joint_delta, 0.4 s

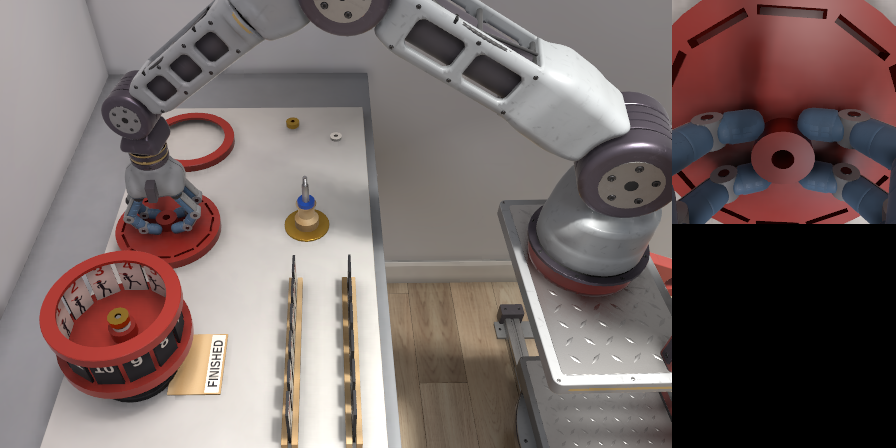R joints 12 55 76 0 49 164, 949 -136 35, 0 0 -100, -100 -7 0, 19, tips 18 -19 131, 18 16 131, -18 16 131, -18 -15 131. Torso joints 411. Base. Camera 677 619 807, -2 -70 -72, -100 3 0

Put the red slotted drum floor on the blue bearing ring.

R500500500500500500502t500499500i500502500m500501500r500508500 B500500500
